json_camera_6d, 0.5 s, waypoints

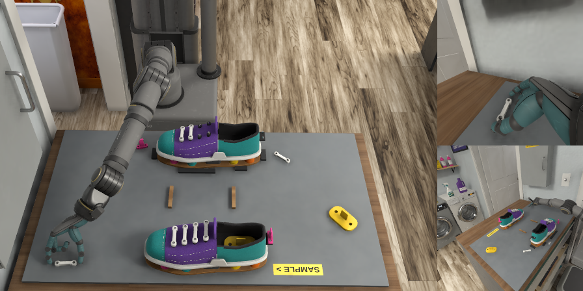R -374 278 1239, 2 100 4, -100 2 -3, 42, tips 13 2 104, 13 76 106, 5 37 62. Base. Camera 1997, 1 -67 -75
{"arm": {"position": [-0.374, 0.278, 1.239], "rotation": [0.031, 0.040, -0.999, -0.999, 0.021, -0.031], "gripper": 0.042, "thumb": [0.013, 0.002, 0.104], "index": [0.013, 0.076, 0.106], "middle": [0.005, 0.037, 0.062]}, "base": [0.000, 0.000, 0.000]}

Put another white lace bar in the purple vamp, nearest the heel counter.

{"arm": {"position": [-0.374, 0.281, 1.243], "rotation": [0.032, 0.031, -0.999, -0.999, 0.021, -0.032], "gripper": 0.018, "thumb": [0.013, 0.014, 0.104], "index": [0.013, 0.065, 0.105], "middle": [0.005, 0.037, 0.060]}, "base": [0.000, 0.000, 0.000]}
